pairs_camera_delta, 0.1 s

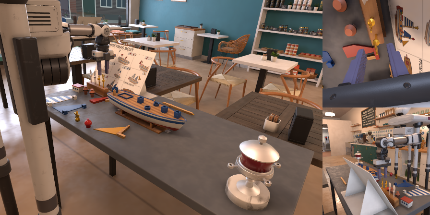R -322 -195 1288, -8 91 40, 64 -26 72, 36. Base. Camera 502, 8 -91 -40

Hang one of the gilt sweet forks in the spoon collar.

position x=-2 y=+18 z=+8 rotation rx=-0.1 ry=+0.0 rz=+0.1
